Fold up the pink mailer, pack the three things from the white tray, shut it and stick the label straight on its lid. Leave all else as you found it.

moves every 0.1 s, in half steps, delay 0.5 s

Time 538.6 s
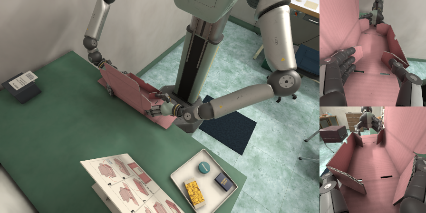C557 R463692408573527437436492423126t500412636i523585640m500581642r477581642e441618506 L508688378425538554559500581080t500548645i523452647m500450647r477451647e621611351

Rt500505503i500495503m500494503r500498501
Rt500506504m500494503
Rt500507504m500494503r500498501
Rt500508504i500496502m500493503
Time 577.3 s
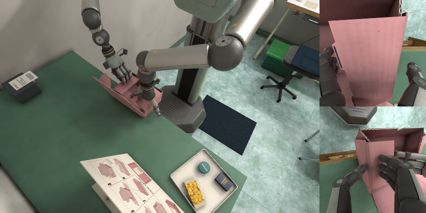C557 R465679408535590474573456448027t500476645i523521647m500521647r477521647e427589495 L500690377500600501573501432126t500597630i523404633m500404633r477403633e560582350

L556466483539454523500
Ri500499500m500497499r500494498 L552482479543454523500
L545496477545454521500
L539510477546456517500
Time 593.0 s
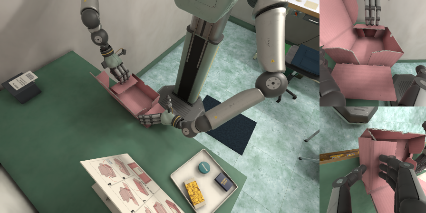C557 R462680409534590473573457447029t500476645i523523647m500523647r477520646e427589497 L508690372430524568570502571126t500602625i523399629m500398629r477400630e610614352

L484504500496498502500
Rr500507503 L490502500
Ri500490497
Lr500501500
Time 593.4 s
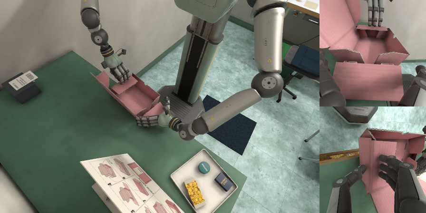C557 R462680409534590473573457447028t500476645i523523647m500522647r477520646e427589497 L504690370429524566568501573126t500602625i523399629m500398629r477396627e607615352

Rr500507503 Lr500501501
Rm500496499
Rr500508503
L500500502
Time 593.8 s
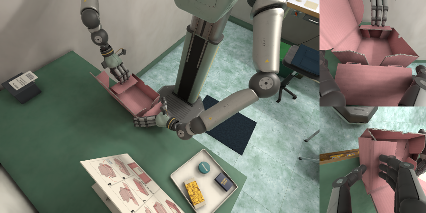C557 R462680409534590473573457447028t500476645i523523647m500522647r477521646e427589497 L501690370428524565567503574126t500602625i523399629m500398629r477396627e606616353

Rr500503501 L498502504500498500500
L494504506
Ri500492498m500497500r500498499 L488506510498500502500r500501501
Rr500497499 L484506514
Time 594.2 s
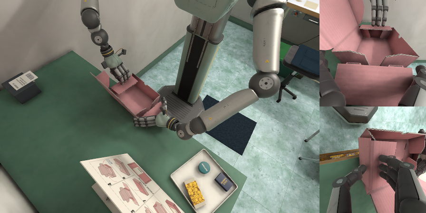C557 R462680409534590473573456447028t500476645i523522646m500522646r477524648e427589497 L501690370428524565567503574126t500602625i523399629m500398629r477397628e606616353

Ri500492499r500496499 L484506516498500502500r500502501
Rm500498501r500496498 L486504514
Ri500493499r500495498 L490504512500500502500
Ri500493500r500494498 L494502510i500498499
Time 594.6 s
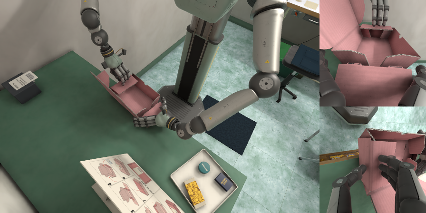C557 R463680409535590474573457447028t500476645i523521646m500521646r477528649e427589496 L501691370427524564566504575126t500602625i523399629m500398629r477396628e606616353

Ri500494500m500499502
R500522510r500495499 Li500499499r500498498
Lr500497498
Rm500500502r500496499
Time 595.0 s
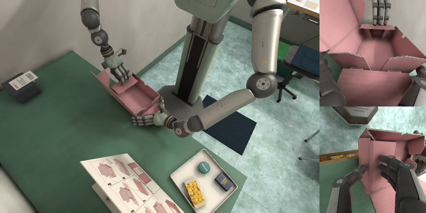C557 R463680409535590474573457447027t500476645i523521646m500521645r477525647e427589496 L498692372426524562565507575126t500602625i523399629m500398629r477400630e605618354

R500522510504502504500i500495500 Lt500496503i500505503m500504502r500504502
R500518508504506504500r500496499 Lt500493506i500508505m500508504r500511506
R500514508504512502500 Lt500490509i500511507m500511507r500513509
R500506504502520500500 Lt500489510i500512508m500510507r500512508
R500504506502520500500m500500501 L500498506498504500500t500502498i500500501m500510507r500505504
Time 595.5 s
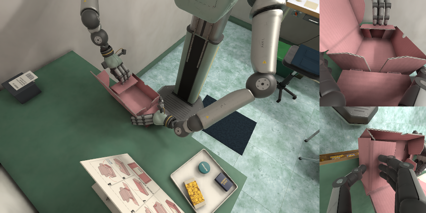C557 R463680409535590474573457447027t500476645i523521646m500521646r477523647e427589496 L497692372426524562565507575126t500602625i523397628m500398629r477399629e605618354

R504502512500512500500i500498500m500501501r500501500 L500498504i500499500m500507505r500507505
R508500514i500501501m500501500r500502501 L504500500t500498501m500501501r500502501
R506502512i500502501m500501499 L506498498498502500500t500485510i500506503m500503501r500505502
R504502508i500503501r500502501 Lt500474515i500510506m500509504r500507503
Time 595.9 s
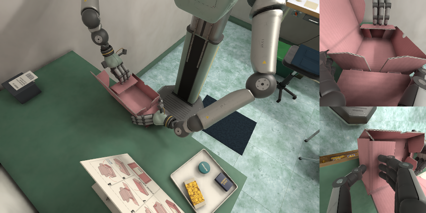C557 R463680409534590472569456443027t500476645i523520646m500521647r477521646e427589498 L497692372426524562565506575126t500598629i523404632m500407634r477407635e605618354

R502504506500500500500i500504500r500501500 L502498498t500468516i500514508m500514506r500511505
R502504504i500504500r500501500 Lm500514506r500510505
Ri500504500 Li500510505m500514505r500511505
L498502500t500479509m500513505r500512506
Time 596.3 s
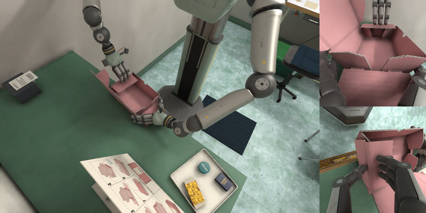C557 R463679411533589469564455438028t500476645i523517646m500522648r477521646e427589502 L498692373427525563567507574126t500597630i523404633m500414639r477413638e605617354

Lt500480508m500513505r500512505
Rt500502499 L498502502498498500500m500514506
hold
Lt500479508i500505502m500515505r500509504
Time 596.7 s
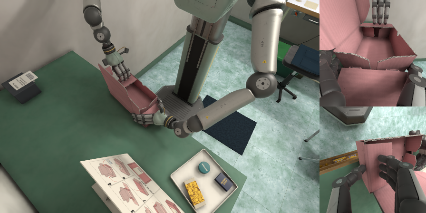C557 R463680412532589469564455438029t500475645i523521646m500522647r477522646e427589502 L498692372428525564568507573126t500583639i523414639m500420642r477418640e604617353

R504504502500500500500t500503500i500499500 Lt500484507i500502501m500513505r500506503
R504506504t500503500r500501501 Lt500489506i500500499m500511504r500504503
R506510508502502500500m500498500r500499500 Lt500492505i500498499m500509504r500502502
R508516512504504502500t500505498i500498499m500496499r500497499 Lt500483507i500502501m500513505r500508504
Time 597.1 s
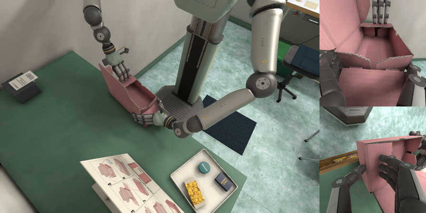C557 R463680412532589469564455438029t500475645i523523646m500522647r477522646e427589502 L498692372428526564568507573126t500583639i523415639m500421643r477421642e604616353

R508524514508504508500t500504499 Lt500480508i500506503m500513505r500511504
R510526510514502512500 Lt500478509i500509504m500515505r500513505
R510524506516500514500t500501500e501504450 Lm500515505
R508520504512498512500r500499500 Lt500474510i500509504m500519506r500514506
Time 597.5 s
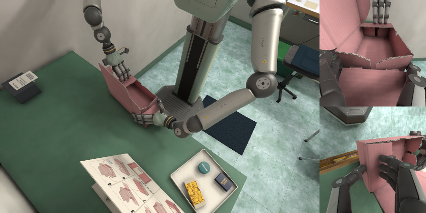C557 R463680412532590469564455437028t500477645i523522646m500522647r477523647e427589503 L498692372428526564568507573126t500585639i523415639m500421643r477419642e604616353

R506518504508498508500t500500501 Lt500481508i500504502m500512505r500510505
R506514504m500500501 Lt500488506i500499500m500508503r500506504
Rm500501501 Lt500493505i500495499m500504503r500503503
Rt500500501i500500501 Lt500494503i500494498m500503501r500503502
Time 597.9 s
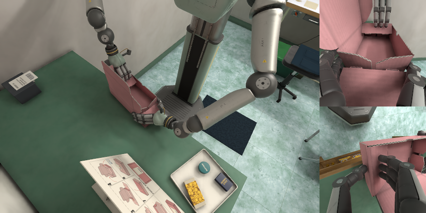C557 R464683413525593474565463434024t500479643i523521646m500521646r477521646e428590500 L498692372428526564568507573126t500584639i523420641m500424644r477422643e604616353

Rt500499501r500501501 Lt500495503m500502501r500504502
Ri500501501m500502501 Lt500495503i500497498m500502501r500504502
Rt500498501 Li500497499m500502501
Rt500498500 Lt500495503i500498499m500502501r500503502
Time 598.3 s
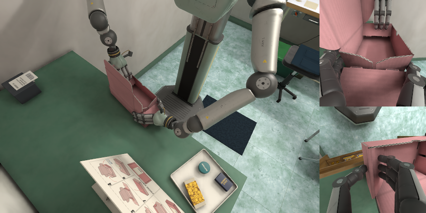C557 R464685413521595478567469433023t500479644i523520645m500519646r477520646e428590495 L498692372428526564568507573126t500585639i523421642m500425645r477420643e604616353

Ri500502500r500501500 Lt500495503m500502501r500501501
Li500499499
R502506504502500502500i500501500 Lt500496503m500502501
R502508504506500504500t500503499i500499500r500499500
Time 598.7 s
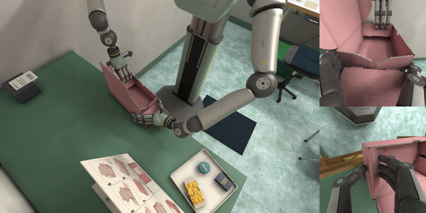C557 R464685413521595478567469433024t500478644i523520646m500520646r477521646e428590495 L498692372428526564568507573126t500587638i523416640m500422644r477420643e604616353

R502512502510500508500t500505499i500498500m500499500 Lm500502501
R504518500516500514500
R506522500520502520500m500498500r500498500
R508524498523500521500i500498500m500497500 Lt500496502
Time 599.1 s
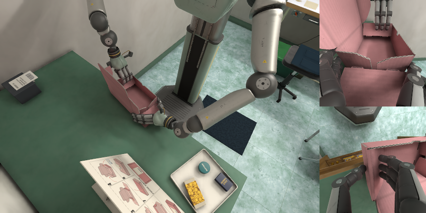C557 R465685413521595478567470433027t500476644i523522646m500521646r477522646e428590494 L498692372428526564568507573126t500588638i523414639m500421644r477418643e604616353

R506524498520500520500t500504500r500498500 Lm500502501
R504518498514500514500t500503500m500499500r500499500
R504512500508500508500t500501500i500501500m500501500r500501500
hold
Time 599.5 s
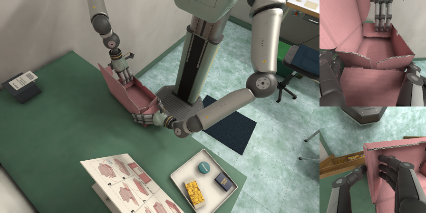C557 R465688414512599488569483430025t500478644i523521646m500521646r477521646e429591485 L498692372428526564568507573126t500588638i523414639m500420644r477418643e604616353

Rt500500501
Rm500501500
Rt500502500
Rr500499500
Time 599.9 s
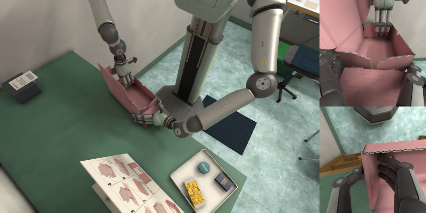C557 R465691413501600499570498429024t500478644i523519646m500519646r477520646e432592473 L498692372428526564568507573126t500587638i523414639m500420644r477418643e604616353

R500504504500500502500t500508497i500499500m500498500r500497499
R498504506502502502500t500515495i500494499m500494499r500493498
R494502508504502502500t500515495
R494500508t500514495i500493498m500493498r500492498
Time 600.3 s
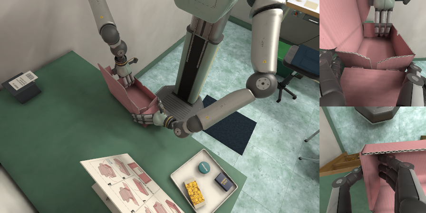C557 R465691413501600499570498429027t500476645i523521646m500520646r477521646e432593473 L498692372428526564568507573126t500587638i523414639m500420644r477418643e604616353

R496498508496500498500t500513495i500493498m500493498r500492498
R496498508486500488500i500493498m500492498r500492498
R494498508480500480500t500511497i500493499r500493498
R494498506477500479500t500510497i500494499m500494499r500493498
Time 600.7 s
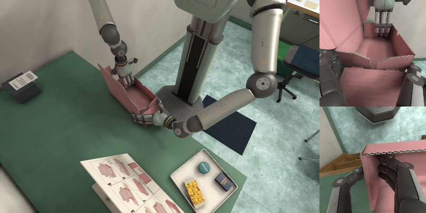C557 R464691414500600501570500428018t500482643i523518645m500518646r477518645e433593473 L498692372428526564568507573126t500588638i523414639m500420644r477418643e604616353

R496498504480500480500t500510497i500494499m500494499r500493498
R498498502488500490500t500511496i500492497m500492498r500491497
Rt500512496i500491497m500491497r500490497
Rt500513495i500490496m500490496r500489496
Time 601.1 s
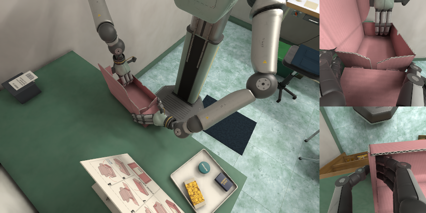C557 R464691415506600495569492428007t500488641i523513644m500513645r477512645e431593478 L498692372428526564568507573126t500588638i523414639m500420644r477418643e604616353

Rt500514494m500490496
Rt500515493i500489496m500489496r500488495
Rt500516493 Lt500498502m500501501r500501501
Lt500499500m500501500r500501500
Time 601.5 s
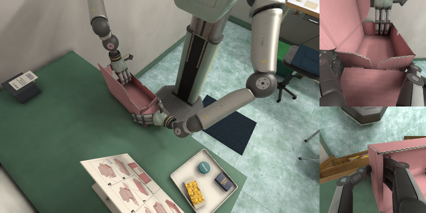C557 R463691416516597484568477430004t500490641i523512645m500511646r477511645e429593491 L498692372428526564567507573126t500588638i523414639m500420644r477418643e604616353

Rt500517491i500488495m500488495r500487494 Lt500500499m500499500r500499500
Lt500500499i500499499m500499499r500500499
Lt500501499i500498498r500499499
Lt500502499i500497498m500499499r500499499
Lt500505497i500495497m500496497r500495497
Lt500507495i500491495m500490493r500489492
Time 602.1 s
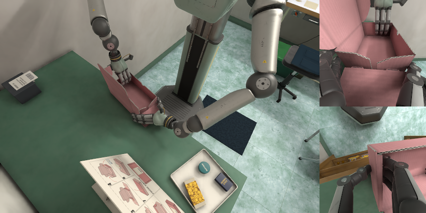C557 R463691416516597484568477430003t500490642i523511646m500511646r477511646e429593491 L498692372428526564567507574126t500588637i523414639m500420644r477418642e604616353

Li500493496m500489492r500488490
Rt500516493 Li500496498m500492494r500492493
Lt500502498i500501500r500498498
Lt500501498r500501500
Li500503501
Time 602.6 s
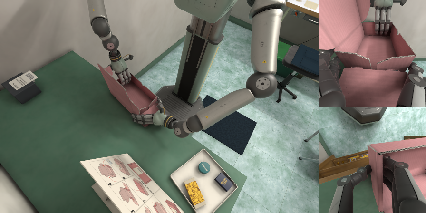C557 R463691415516597484568477430003t500490642i523511646m500511646r477511646e429593491 L498692372427526564567507574126t500591635i523410636m500417642r477415640e604617353

Lt500501499
L502498500r500499500
L506498498
L512498492r500499500
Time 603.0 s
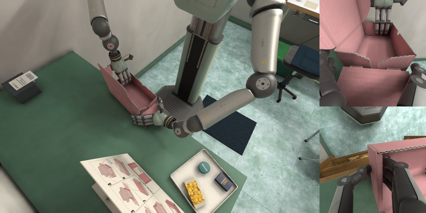C557 R463691415516597484568477430003t500490642i523511646m500511646r477511646e429593491 L498692372427526564567507574126t500595632i523406634m500408635r477408634e604617353

L518496484
L525494475t500499501
L533492471502502500500
L537488471502504498500
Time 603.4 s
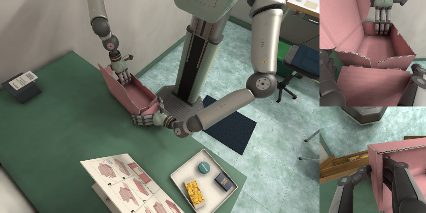C557 R463691415516597484568477430003t500490642i523511646m500511646r477511646e429593491 L498692372427526564567507574126t500596631i523408635m500408635r477408635e605616353

L537484475502504496500t500499501
L534484479502504494500t500498501
Ri500487494r500486494 L524490485t500498502
L512492494502502498500
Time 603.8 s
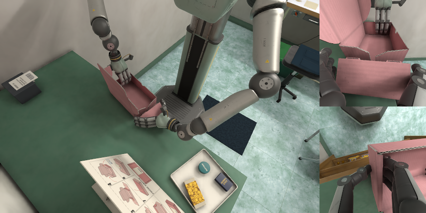C557 R463691415516597484568477430003t500490642i523511646m500511646r477511645e429593491 L504691367428526564567507574126t500596631i523408635m500408635r477408635e607615352

L506496498t500499501
hold
hold
L506484504498502500500t500499501i500501501
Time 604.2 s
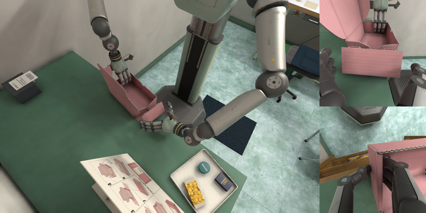C557 R463691415516597484568477430003t500490642i523511646m500511646r477511645e429593491 L510689362430528566569504572126t500594632i523408635m500408635r477408635e610611350

L514466508498502498500t500495504i500505504m500504503r500504503
L524440509496502494500t500492506i500508506m500507505r500507505e544452481
Rt500515493r500486493 L532418519496504492500t500489507i500511507m500510507r500511507e560438481
L523412547498498492500t500488508i500512508m500512508r500512508e572450492
